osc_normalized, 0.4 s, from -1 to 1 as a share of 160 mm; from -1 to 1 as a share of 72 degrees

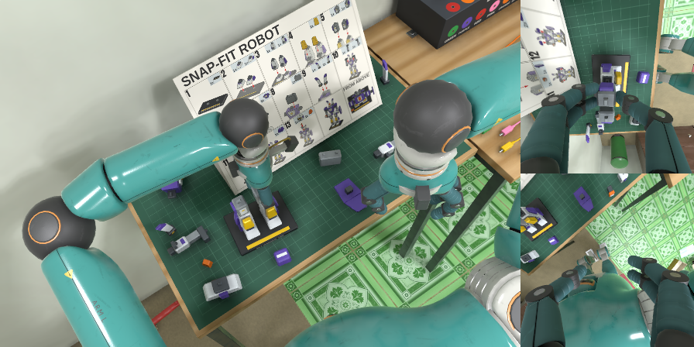R 258 -162 291, 0 -9 -100, -38 -92 8, 59, tips 0 -39 145, 12 37 146, -12 37 147. L 445 20 142, 3 1 -100, -100 -4 -3, 21, tips 0 18 145, 12 -19 146, -12 -20 146. Base. Camera 64 62 898, 48 -6 -88, -34 -93 -12

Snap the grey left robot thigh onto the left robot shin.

[0.000, 0.000, 0.000, 0.000, 0.000, 0.000, 0.06, 0.000, 0.000, 0.000, 0.000, 0.000, 0.000, 0.000, 0.000, 0.000, 0.008, -0.037, -0.042, -0.002, -0.005, -0.001, 0.91, 0.000, 0.000, 0.000, 0.000, 0.000, 0.000, 0.000, 0.000, 0.000, 0.000, 0.000, 0.000]
